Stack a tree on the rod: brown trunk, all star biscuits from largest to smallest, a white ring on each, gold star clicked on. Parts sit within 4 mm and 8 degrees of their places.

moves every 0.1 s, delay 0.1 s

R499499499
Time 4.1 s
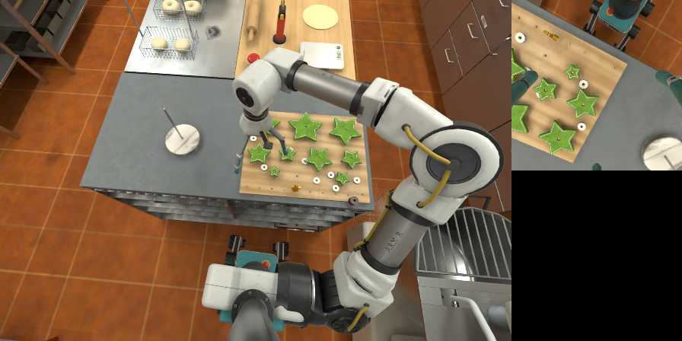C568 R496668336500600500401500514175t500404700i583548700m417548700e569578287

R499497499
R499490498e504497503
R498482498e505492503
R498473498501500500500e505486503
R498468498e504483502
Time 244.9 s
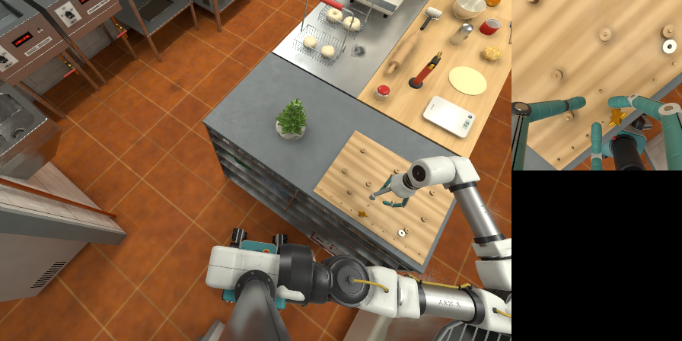C568 R621725308500600500466500406036t500476700i521512699m479512699e639650224

R545516450500493500500e482500444
R544516449500493500500e481499451
R544517450500494499500e480499454
R541519453500494499500e482499463
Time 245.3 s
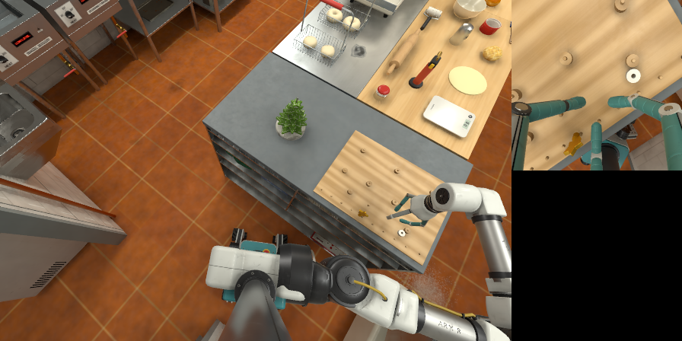C568 R638732289500600500475500403036t500476700i521512699m479512699e632650200

R532525463e487499475
R521527476500497500500e493500487
R510520487e497501495
R503510495
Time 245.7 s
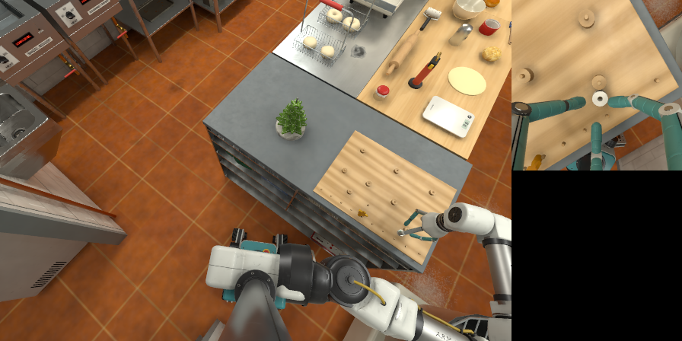C568 R648741279499600500479500402036t500476700i521512699m479512699e628650194

hold
hold
hold
hold
hold
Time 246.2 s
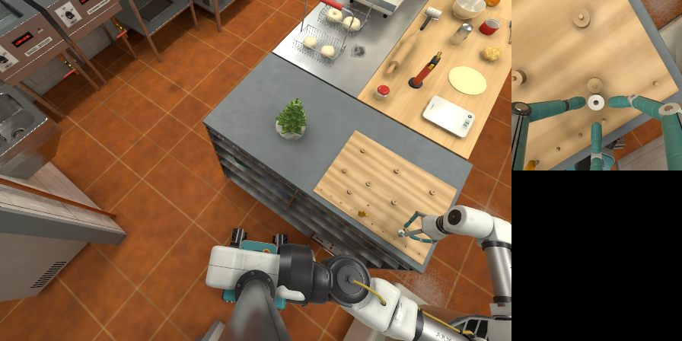C568 R648741279500600500479500402036t500476700i521512699m479512699e628650193

R499498501
hold
R499499501
R499499501
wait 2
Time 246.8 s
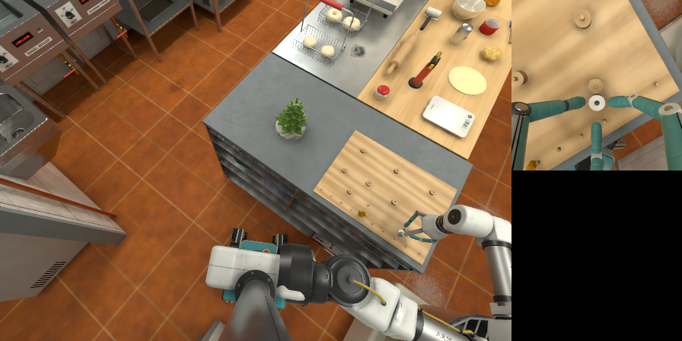C568 R648741279500600500479500402036t500476700i521512699m479512699e628650194

hold
R499504499
R498509499
R498513499
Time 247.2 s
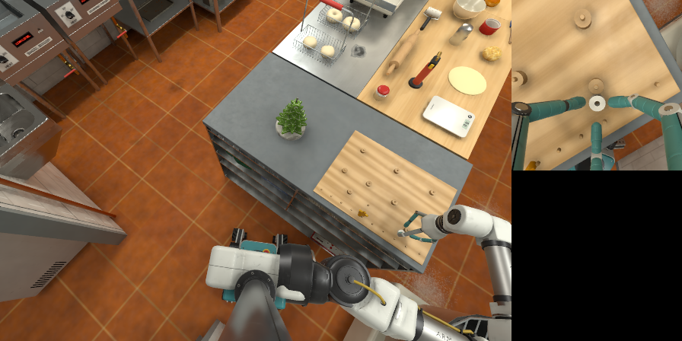C568 R648743279500600500479500402036t500476700i521512699m479512699e628650194

R498514499499499499500
R499514499
R499513500
R499509500500500500500
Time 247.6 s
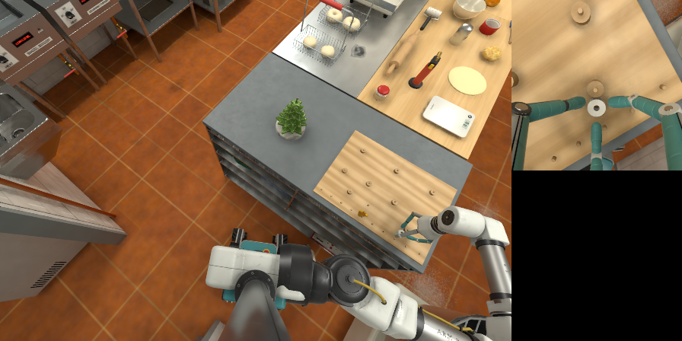C568 R648747279500600499480499402036t500476700i521512699m479512699e629650195

hold
hold
Rt500503500i499499500m502499500
Rt500505500i497498500m504498500
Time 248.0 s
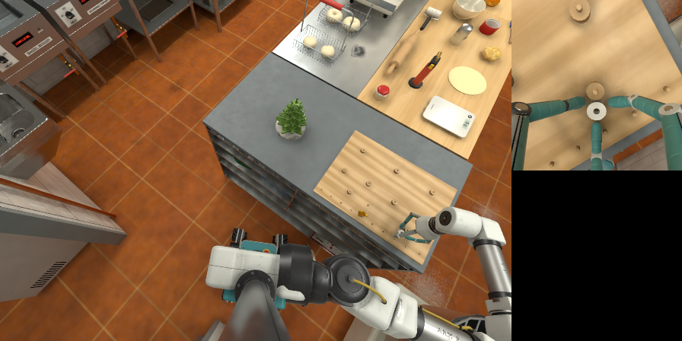C568 R648749279500600499480499402035t500477700i521512699m479512699e629650196

Rt500505500i497498500
Rt500505500i497498501m504498501
Rt500505500i497498501m504498501
Rt500505500i496497500m504498500
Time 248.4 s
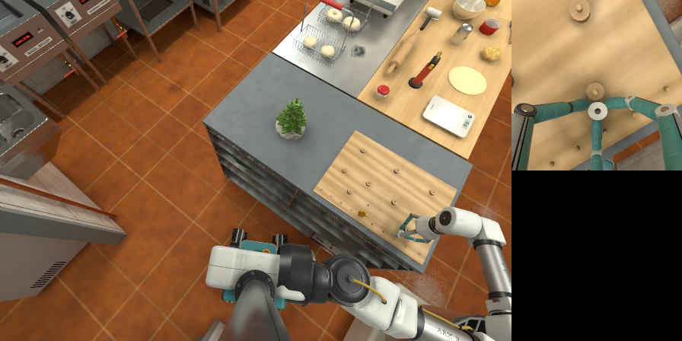C568 R648749279500600499480499402025t500483700i517510700m483509700e629650196

Rt500501499i498499499m502499499
Rt500505498i492496497m507496497
Rt500506498i492495497m508495497
hold
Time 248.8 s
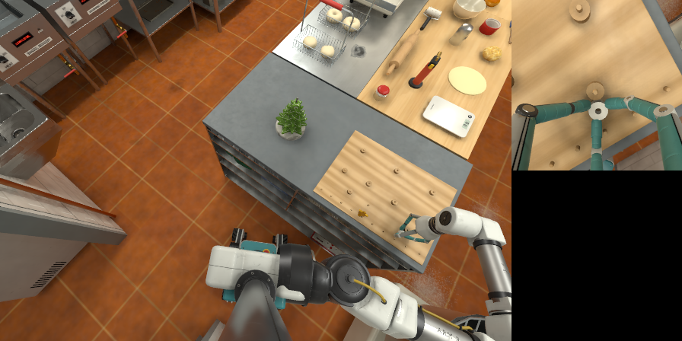C568 R648749279500600499480499402022t500485699i516510700m485508699e629650196

Rm507496498
hold
hold
R499485500e498504496
R497472502
